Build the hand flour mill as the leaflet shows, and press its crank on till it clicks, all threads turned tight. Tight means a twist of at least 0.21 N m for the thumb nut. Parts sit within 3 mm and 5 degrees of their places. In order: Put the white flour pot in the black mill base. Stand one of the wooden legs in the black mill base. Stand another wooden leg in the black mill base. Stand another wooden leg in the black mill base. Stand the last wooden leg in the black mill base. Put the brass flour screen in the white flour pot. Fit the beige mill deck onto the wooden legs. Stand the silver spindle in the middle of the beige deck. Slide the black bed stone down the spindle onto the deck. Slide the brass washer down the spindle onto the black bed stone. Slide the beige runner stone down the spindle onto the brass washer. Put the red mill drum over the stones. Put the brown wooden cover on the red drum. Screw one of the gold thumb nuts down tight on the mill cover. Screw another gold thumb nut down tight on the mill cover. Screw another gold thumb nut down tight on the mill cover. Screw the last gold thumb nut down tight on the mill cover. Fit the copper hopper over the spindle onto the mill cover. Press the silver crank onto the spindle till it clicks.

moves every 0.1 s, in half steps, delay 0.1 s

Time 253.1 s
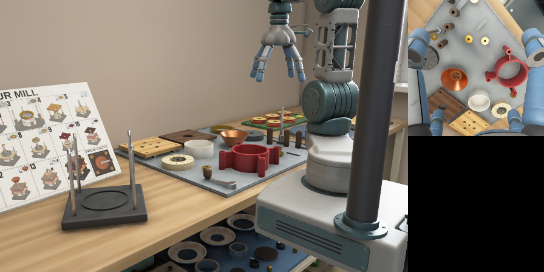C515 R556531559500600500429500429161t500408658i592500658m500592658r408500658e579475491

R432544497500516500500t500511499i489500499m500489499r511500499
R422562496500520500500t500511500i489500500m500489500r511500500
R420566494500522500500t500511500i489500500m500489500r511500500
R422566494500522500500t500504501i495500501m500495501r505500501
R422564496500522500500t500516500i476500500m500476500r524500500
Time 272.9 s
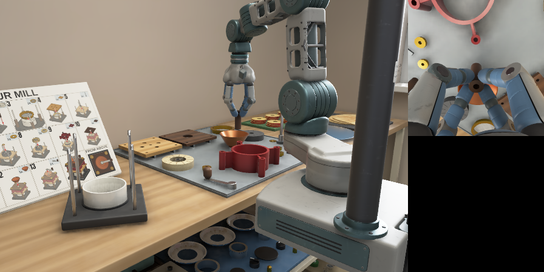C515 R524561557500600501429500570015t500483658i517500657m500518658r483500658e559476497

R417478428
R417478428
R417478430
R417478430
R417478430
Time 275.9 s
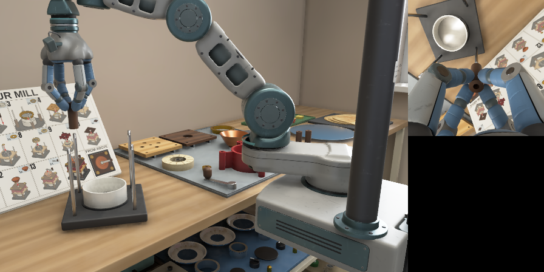C515 R419538466500600500429500570016t500483658i517500657m500518658r483500658e489492463

R500506500
R500510500
R500512500
R500512502
R500510502
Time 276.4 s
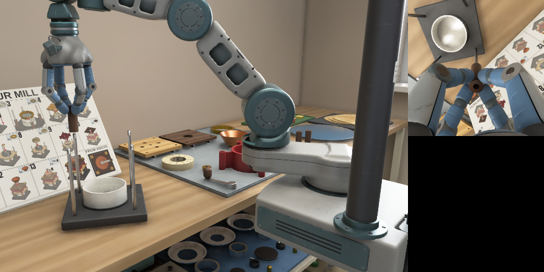C515 R419540466500600500429500570016t500483658i517500657m500518657r483500658e489491463

R500510500
hold
R500504500
hold
hold
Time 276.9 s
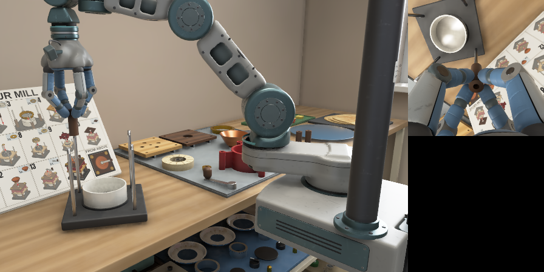C515 R419542466500600500429500570016t500483658i517500657m500518657r483500658e490491463

R502518498i488501494m499487494r514501493
R502538498
R500550500
R500554500e505502510
R500556500
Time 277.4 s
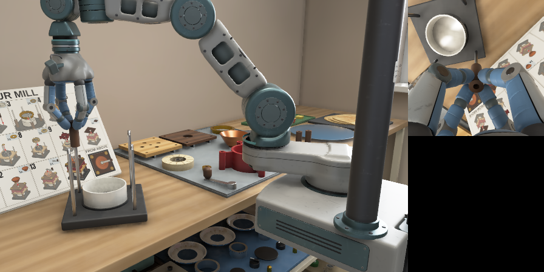C515 R419551466500600500429500570016t500483658i517500657m500518658r483500658e491490464

R500554500
R500554498
R500554500
R500556500
R500556500
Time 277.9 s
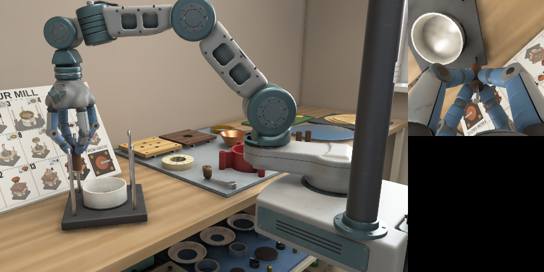C515 R419566466500600500429500570016t500483657i517500657m500518658r483500658e491492465

R500552500t500508497i488501494m499486494r514501493
R500548500i488501494m499486494r514501493
R500538500i488501494m499486494r514501493
R500526500i488501494m499487494r514501493
Ri488501493m499487493r514501492
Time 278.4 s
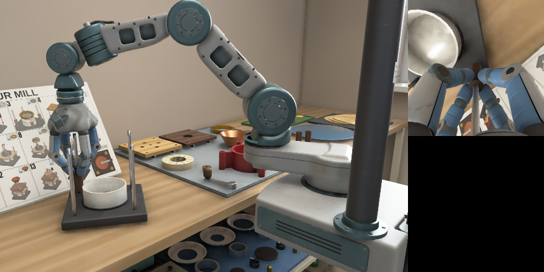C515 R419578466500600500429500570016t500483658i517500657m500518658r483500658e488494466

R500504500i488501494m499487493r514501493
Ri488501494m499487493r514501493
Ri488501494m499487494r514501493
Rt500506497i491501496m499490496r510501495
Rt500502499i497500498m500497498r504500498
Rt500499500i501500500m500501500r499500500
Rt500497500i503500500m500503500r497500500
Rt500495500i505500500m500505500r495500500
Rt500489499i511500499m500510499r489500499
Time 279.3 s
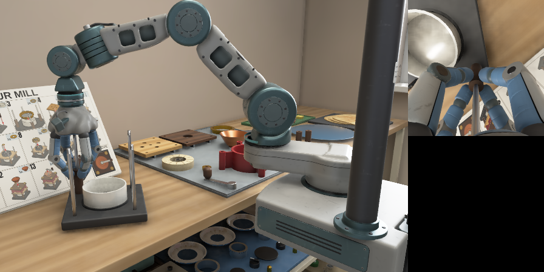C515 R419579466500600500429500570020t500481658i520500657m500520658r480500658e488494466

Rt500491500i507500500m500507500r492500500
Rt500495500r495500500
Rm500501500r499500500
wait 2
R502476500
R500448500
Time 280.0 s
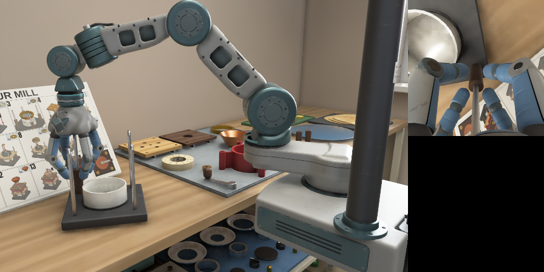C515 R419579466500600500429500570037t500472658i527500657m500527658r472500657e488494466

R500420500
R500402500
R502392500
R506392502
R521396514
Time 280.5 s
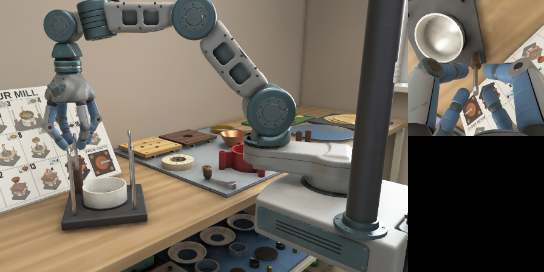C515 R419558466500600500429500570037t500472658i527500657m500527658r472500657e491491465

R538408525500498500500
R563434541500496500500
R581462552500494498500
R590490559500494498500
R592510559
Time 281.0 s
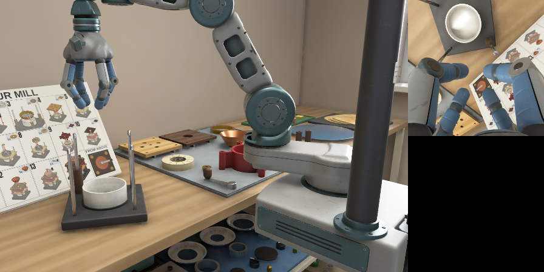C515 R432537474499600500427499568037t500472658i527500657m500527658r472500657e503483469

R592520559500496498500
R592520559500494498500
R592520559500494498500
R592520559500494500500
R590520559e581492524
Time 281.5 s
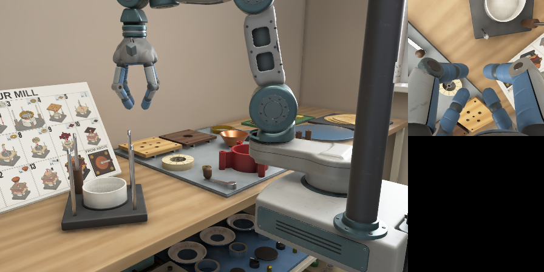C515 R456542490500600500424500565037t500472658i527500657m500527658r472500657e527476476

R590520559500496498500
R592520559500494498500
R592520557500494498500
R592520559500496498500
R592520561500496498500
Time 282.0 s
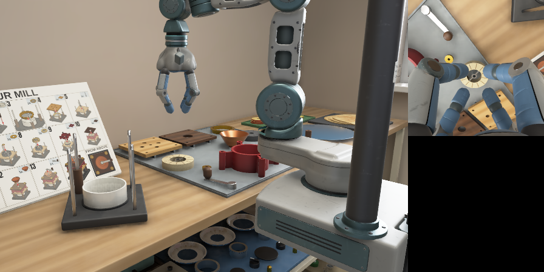C515 R481547505499600500420499560037t500472658i527500657m500527658r472500657e549475480

R590520559500494500500
R590520557500494500500
R590520559500496498500
R590520559500496498500
R590520559500494498500
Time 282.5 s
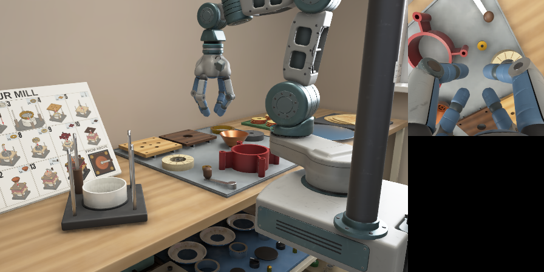C515 R505553521499600500418500557037t500472658i527500657m500527658r472500657e564476480

R592520559500494500500
R592520559500496500500
R590520559502496498500
R590520557502496498500
R590522557500494500500
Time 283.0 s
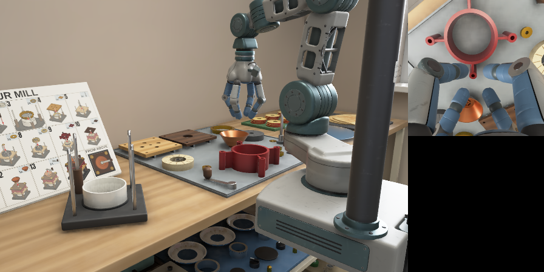C515 R530559537500600500415500553037t500472658i527500657m500527658r472500657e572476482

R592522559500494500500
R590520561502496498500
R590520559502496498500
R590520559502494498500
R592520559
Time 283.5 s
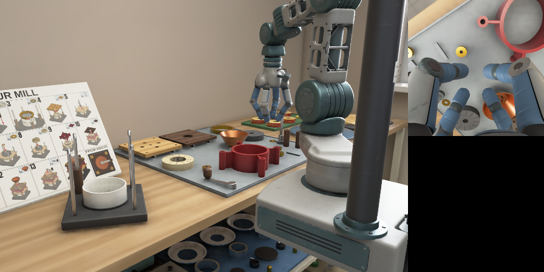C515 R554564553500600500412500548037t500472658i527500657m500527658r472500657e577475489

R590520559500496500500
R590520559500494500500
R590520559502494500500
R584520554502496498500
R577518548502496498500
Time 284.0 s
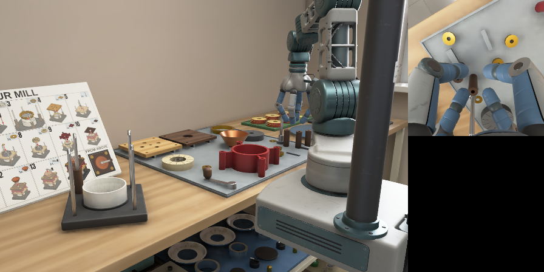C515 R579570569499600499410500544037t500472658i527500657m500527658r472500657e583477503

R559514538
R542508527
R521504514
hold
hold
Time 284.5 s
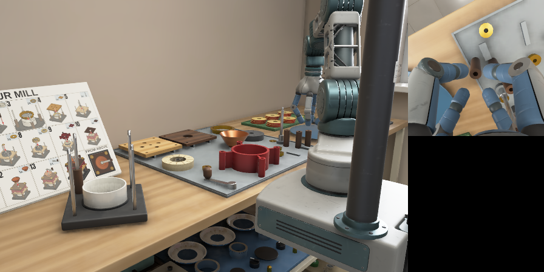C515 R593573578500600500409500542037t500472658i527500657m500527658r472500657e588479512

hold
R498500500500498500500
R498502502
R500520502
R500540500
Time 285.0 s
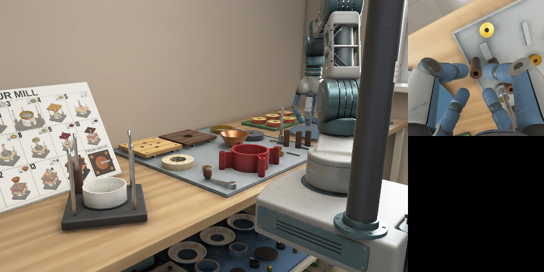C515 R593573578500600500409500541037t500472658i527500657m500527658r472500657e588480512

R500546500
R500540500
R500524500
hold
hold
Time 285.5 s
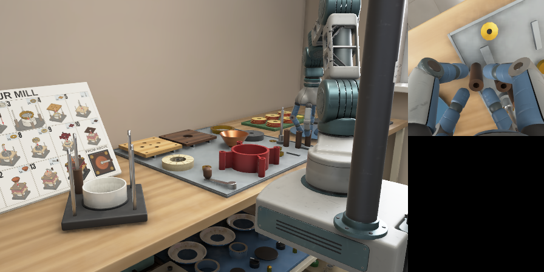C515 R593583578500600500409500541037t500472658i527500657m500527658r472500657e589481516

Rt500506500i495500500m500495500r505500500
hold
Rt500506500m500495500r505500500
Rt500506500i495500500m500495500r505500500
Rt500506500i495500500m500495500r505500500
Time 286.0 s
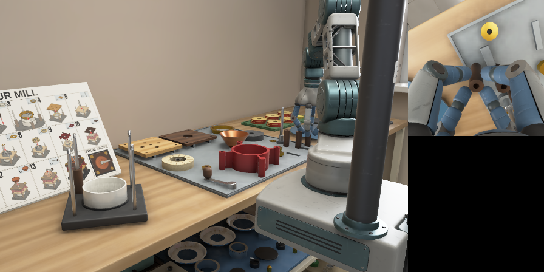C515 R593583578500600500409500541026t500478658i523500657m500523658r477500657e589481516

Rt500506499i495500500m500495500r505500500
Ri495500500m500497500r505500500
Rt500502499i499500500m500498499r501500500
Rt500505497i495500497m500493496r505500497
Rt500508496i490500495m500488494r510500495
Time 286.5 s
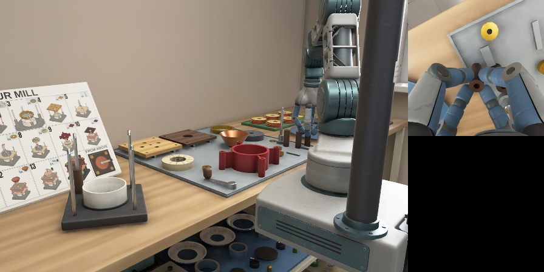C515 R593583578500600500409500541019t500483658i519500658m500520658r481500658e589481516

Rt500509496i488500494m500486493r512500494
hold
hold
R500476500
R498448498
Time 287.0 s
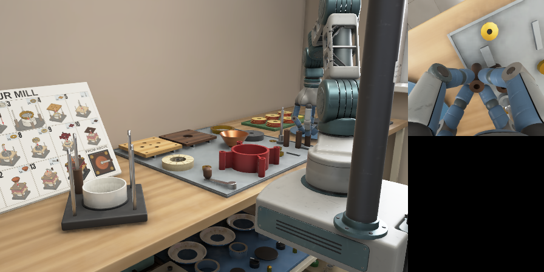C515 R593583578500600500409500541016t500484657i518500657m500519657r482500657e589481516

R492422493e501486464
R483408491
R465406480
R444416468
R427436457
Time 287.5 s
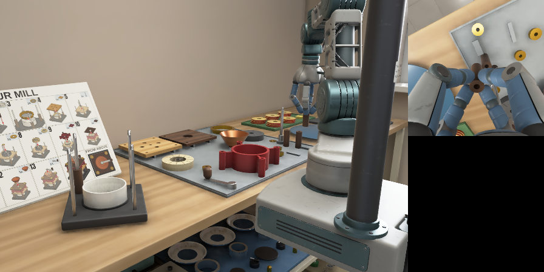C515 R588561575500600500409500541016t500484657i518500657m500519657r482500657e587478506

R415456450
R407474447
R404486445
R404490443
R406490443
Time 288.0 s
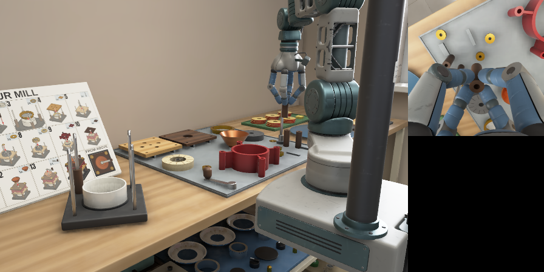C515 R565552561500600501409500541016t500484657i518500657m500519657r482500657e580475492

R406488443
R406490443
R406490443
R408488441e489504485
R408488439
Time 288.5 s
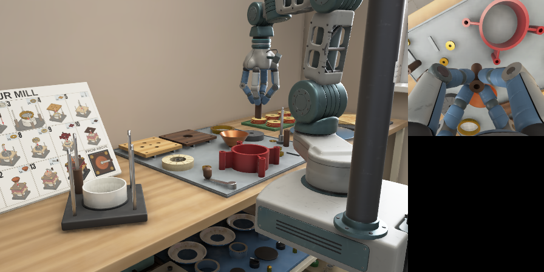C515 R539549546500600500409500541016t500484657i518500657m500519657r482500657e575476484

R410490437
R410490437
R412488436
R414488434
R415488432
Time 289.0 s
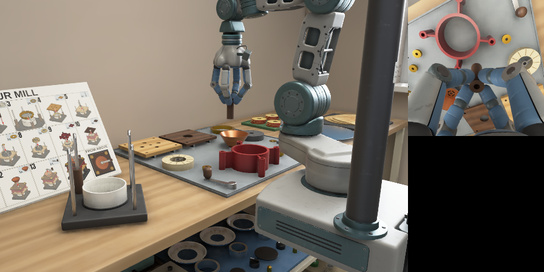C515 R515546528500600500409500541016t500484657i518500657m500519657r482500657e570476481

R415490430
R417490428t500507497i489501494r512501494
R421488426
R421488426
R421490424
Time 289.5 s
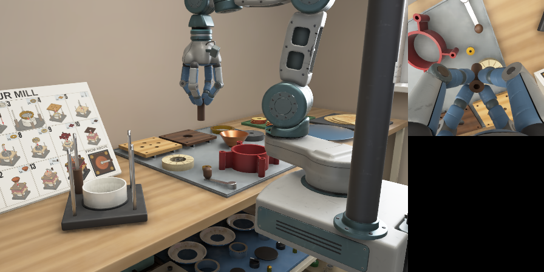C515 R493543509500600500409500541016t500484657i518500657m500519657r482500657e560476480

R423490422
R425490423
R427488421
R428488419
R428490419
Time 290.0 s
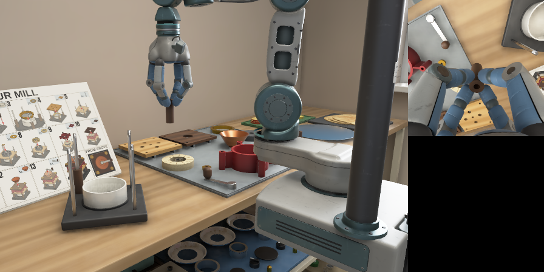C515 R473540487500600500409500541016t500484657i518500657m500519657r482500657e545475477

R428490419
R428490419
R428490419
R428490419
R428488419
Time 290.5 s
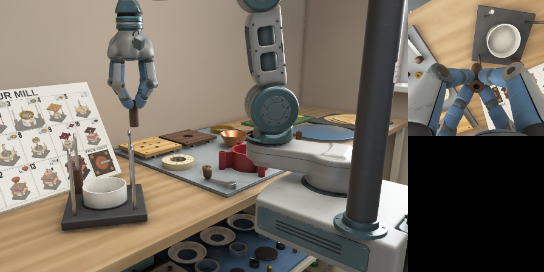C515 R453537465501600500409500541016t500484657i518500657m500519657r482500657e527476470

R428488419e424518463
R430490419e420524464
R430492419e419530456
R431494423
R439500429i489501495r512501494
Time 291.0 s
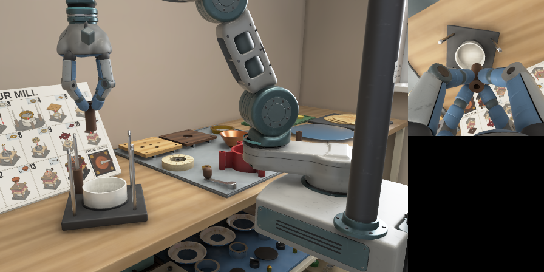C515 R434534443501600500409501541016t500484657i518500657m500519657r482500657e505482459

R459514453i489501495r512501494
R479526478i489501495r512501494
R494518494i489501495r512501494
R500506498i489501495r512501494
Ri489501495r512501494
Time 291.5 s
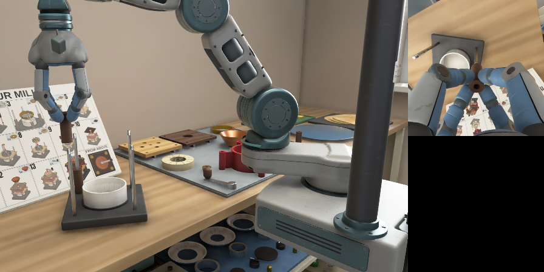C515 R426538434500600500409500541016t500484657i518500657m500519657r483500657e495487451

Ri489501494r512501494
R500500502i489501494r512501494
Ri489501494r512501494
R500502500i489501495r512501494
R502506502i489501495r512501494
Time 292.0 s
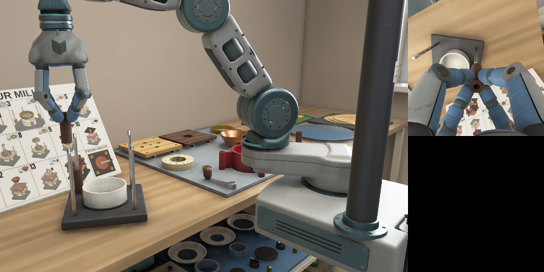C515 R426538434500600500409500541016t500484657i518500657m500519657r483500657e495487451

R502510502i489501495r512501494
R502510500i489501495r512501494
R500508500i489502495r512502494
R500508500i489502495r512502494
R500508500i489502494r512502494
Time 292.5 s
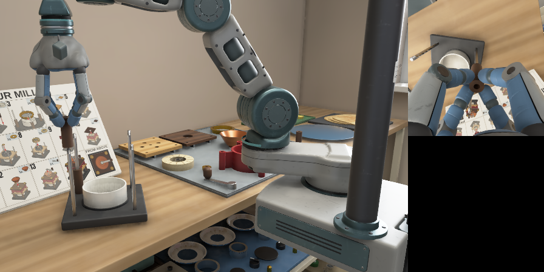C515 R426540435500600500409500541016t500484657i518500657m500519657r483500657e496487451

R500508500i489502494r512502494
R500508500i489502494r512502494
Ri489502495r512502494
Ri489502495r512502494
Ri489502495r512502494
Ri489502495r512502494
R500504502i489502495r512502494
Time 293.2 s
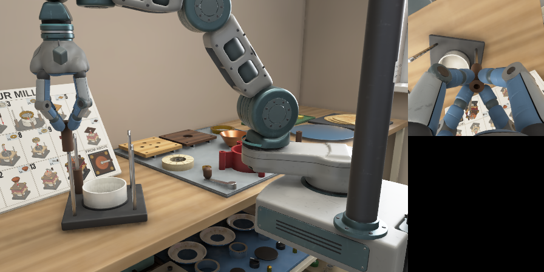C515 R426542434500600500409500541016t500484657i518500657m500519657r483500657e496487451

R502522500i489502495r512502494
R502540500i489502494r512502494
R500550500i489502494r512502494
R500552500i489502494r512502494
R500554500i489502495r512502494
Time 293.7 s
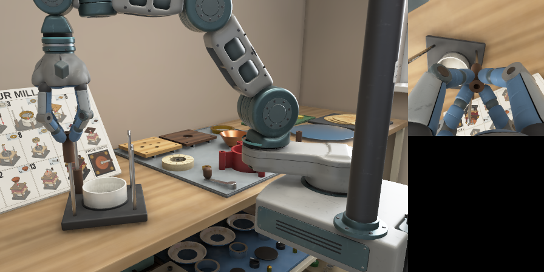C515 R427550434500600500409500541016t500484657i518500657m500519657r483500657e496487452

R500554500i489502495r512502494
R500556500i489502495r512502494
R502556500i489502495r512502494
R502554500i489502495r512502494
R500552500i489502495r512502494
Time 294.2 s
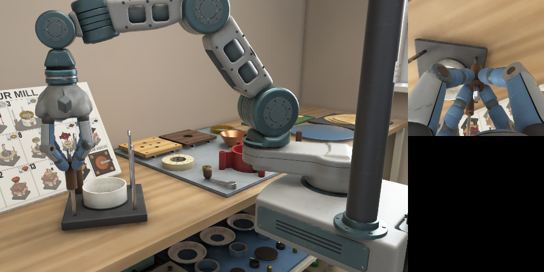C515 R427565435500600500409500541016t500484657i518500657m500519657r483500657e495488453

R500552500i489502494r512502494
R500550500i489502494r512502494
R500538500i489502494r512502494
R500524500i489502495r512502494
R500510500i489502495r512502494
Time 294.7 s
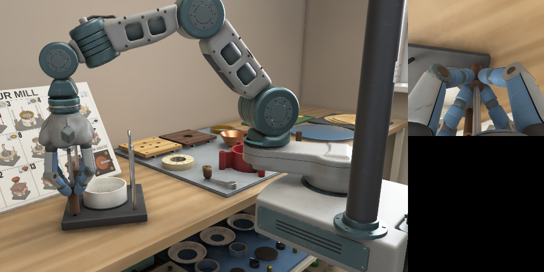C515 R426578434500600500409500541016t500484657i518500657m500519657r483500657e493491453

Ri489502495r512502494
Ri489502495r512502494
Ri489502495r512502494
Rt500505498i492501496m500491496r509501496
Rt500501499i498500499m500497499r502500499
Rt500499500i501500500m500501500r499500500
Rt500497500i503500500m500503500r497500500
Rt500494500i505500500m500505500r495500500
Rt500489500i510500500m500510500r490500500
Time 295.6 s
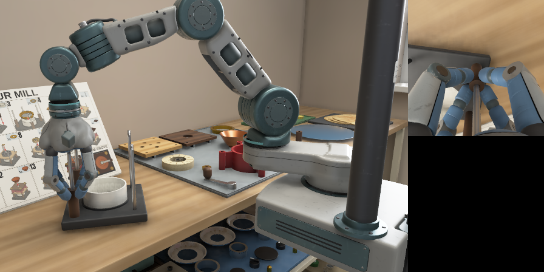C515 R426579434500600500409500541020t500482658i519500657m500521658r481500657e492491453

Rt500492500i507500500m500506500r493500500
hold
hold
hold
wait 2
R502476500
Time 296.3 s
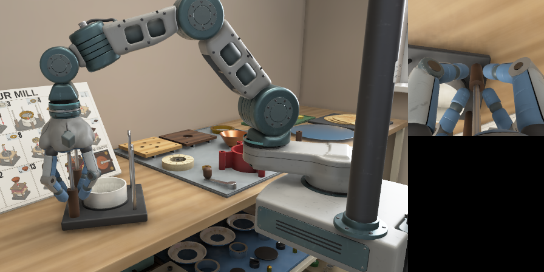C515 R426579434500600500409500541037t500472658i528500657m500528658r473500657e492491453

R502448500
R500420500
R500404502
R500394502
R504392504
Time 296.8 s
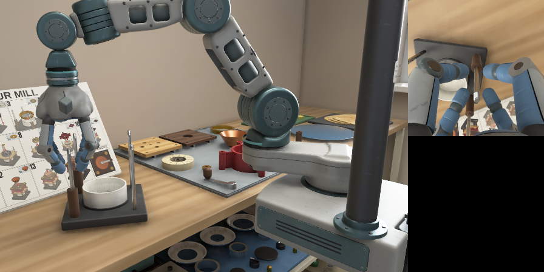C515 R427561435500600500409500541037t500472658i528500657m500528658r473500657e496488453

R515396517500504498500
R528406532500506498500e526480500
R546430553500508500500e547468509
R563456569500510500500e567464521
R570482581500514498500
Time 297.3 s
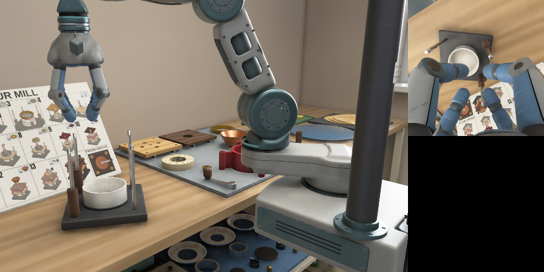C515 R434538443499600500411499545037t500472658i528500657m500528658r473500657e503482454

R572502583500514498500
R570512581500512498500
R572514583500512498500
R572516583500514498500
R572516583500514500500
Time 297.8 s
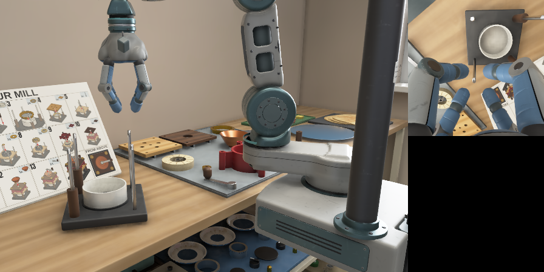C515 R453539465500600500417500556037t500472658i528500657m500528658r473500657e524476464

R572514581500512500500
R572514581500512498500
R570514581500514498500
R570514581502514498500
R572514581502512498500
